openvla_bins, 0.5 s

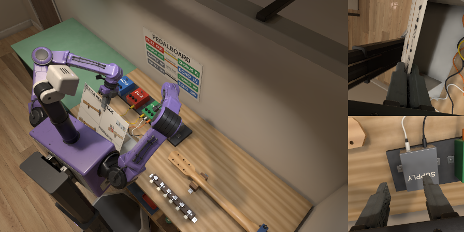R -17 4 1419, 1 59 80, -69 -58 43, 50. L -383 -59 1443, -35 80 49, 63 -18 75, 7. Base. Camera 2214, -1 -60 -80

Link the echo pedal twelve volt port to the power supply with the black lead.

128 128 128 128 128 128 136 150 112 139 130 129 131 0 128 128 128
